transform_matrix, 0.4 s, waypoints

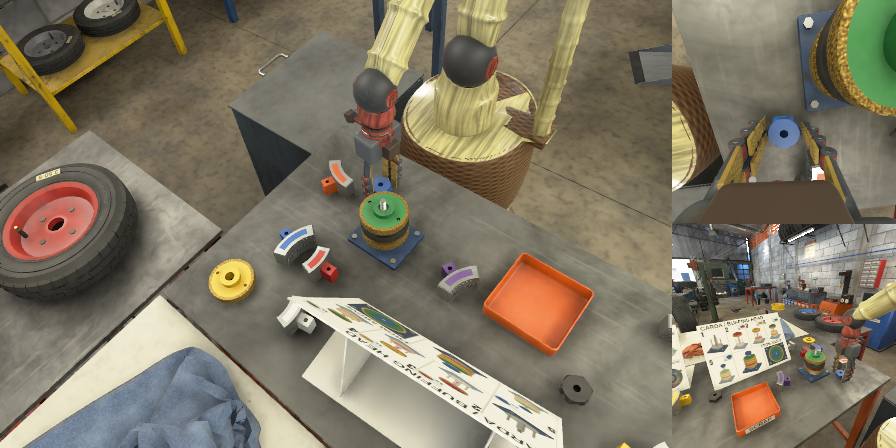R 391 -9 30, 1 -1 -100, 99 -14 1, 56. Camera 961 457 935, -38 -44 -81, -62 77 -12
matrix: 0.136 0.991 0.009 0.391 0.991 -0.136 -0.006 -0.009 -0.005 0.010 -1.000 0.030; gripper: 0.056

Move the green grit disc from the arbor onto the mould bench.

matrix: 0.503 0.858 0.108 0.390 0.857 -0.511 0.065 -0.008 0.111 0.060 -0.992 0.143; gripper: 0.062
